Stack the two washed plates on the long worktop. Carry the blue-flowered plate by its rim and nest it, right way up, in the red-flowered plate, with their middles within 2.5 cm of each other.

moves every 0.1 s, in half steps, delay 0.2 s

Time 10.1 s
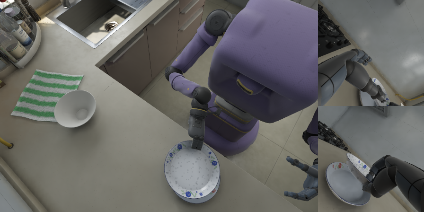C565 R531684292486581443482441421000t517519605i526533593m507533593e513703395 L596657263403495522522492597083t517511604i526408607m507408607e674718313

R504500501
hold
hold
hold
hold
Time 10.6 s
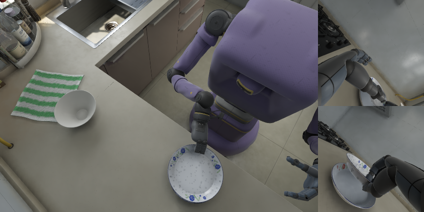C565 R533687290486581443482441421000t517519605i526533593m507533593e516704393 L596657263403495522522492597083t517511604i526408607m507408607e674718313

R499496503
hold
hold
hold
R503504495
R505516490502500499500
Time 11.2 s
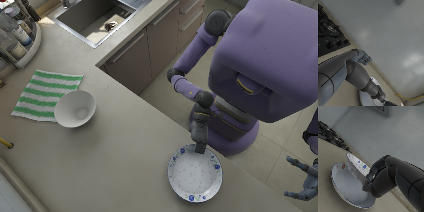C565 R533687290486581443482441421000t517519605i526533593m507533593e515704393 L596657263403495522522492597083t517511604i526408607m507408607e674718313

R505526490506500498500
R504528494508500497500
R502524499508500497500
R501516502506500498500
R501506502
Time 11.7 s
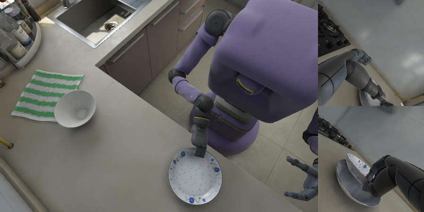C565 R533693288487583446481445419000t517519605i526533593m507533593e517705392 L596657263403495522522492597083t517511604i526408607m507408607e674718313

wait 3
R501498502500500500500t501515497i500498498m500497498
Rt500501500i500499500m500499500
Rt500498500i500502501m500502501
Rt500496499i500504500m500504500
Rt500496499i500513505m500509504
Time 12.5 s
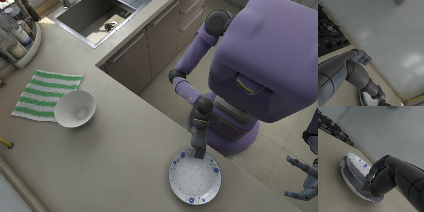C565 R534696288488585449481448417000t517517606i526533593m507533593e517705392 L596657263403495522522492597083t517511604i526408607m507408607e674718313

Rt499500500i500518510m500516509
Rt500504500i500518510m500516509
Rt500506500i500516508m500514507
R500496506t500507500i500511505m500511505
R503496514t500507500i500507503m500507503
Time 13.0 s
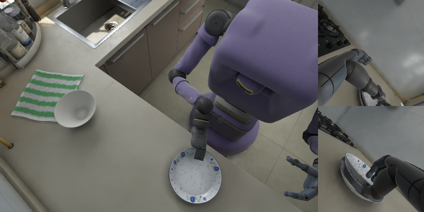C565 R534696288488585449481448417021t517513605i526549601m507549601e517705392 L596657263403495522522492597083t517511604i526408607m507408607e674718313

R504496518
R505496520t499505500i500502501m500502501
R505496520
R507496521i500501500m500501500
R508488529
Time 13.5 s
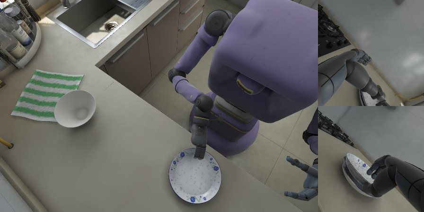C565 R534695291488585449481448417026t517519606i526560607m507560607e517706395 L596657263403495522522492597083t517511604i526408607m507408607e674718313

R510474541502500499500
R510454547506500498500t501500500
R512426549509500497500t501498500e475470477
R510408543511500496500e472456455
R507404533511500496500e476450441
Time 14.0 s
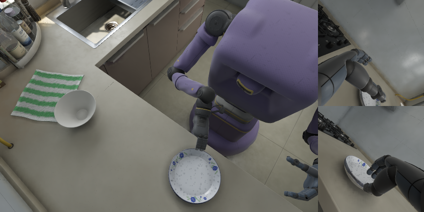C565 R536689301489587451480450416024t516521606i526561606m507561606e514704395 L596657263403495522522492597083t517511604i526408607m507408607e674718313

R508418523509500497500
R505438515508500497500
R504460511
hold
hold
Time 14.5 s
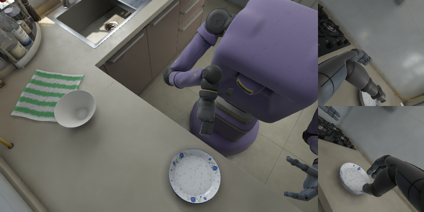C565 R538669308491590458479457412026t517519606i526561606m507561606e510694384 L596657263403495522522492597083t517511604i526408607m507408607e674718313

hold
hold
hold
R500498500
hold
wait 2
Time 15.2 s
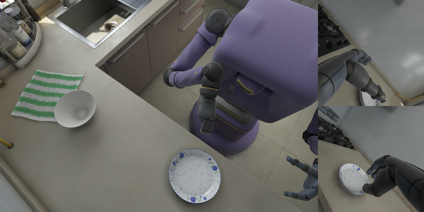C565 R538668308491591459479458412026t517519606i526561606m507561606e510693383 L596657263403495522522492597083t517511604i526408607m507408607e674718313

hold
hold
hold
hold
hold
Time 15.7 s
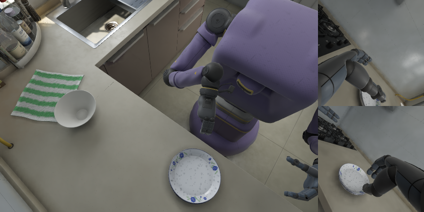C565 R538668308491591459479458412026t517519606i526561606m507561606e510693383 L596657263403495522522492597083t517511604i526408607m507408607e674718313

hold
hold
hold
hold
hold
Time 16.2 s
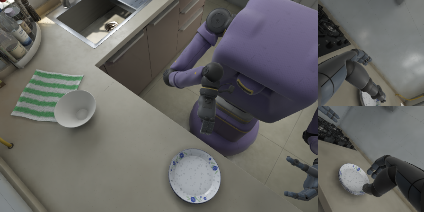C565 R538668308491591459479458412026t517519606i526561606m507561606e510693383 L596657263403495522522492597083t517511604i526408607m507408607e674718313

done
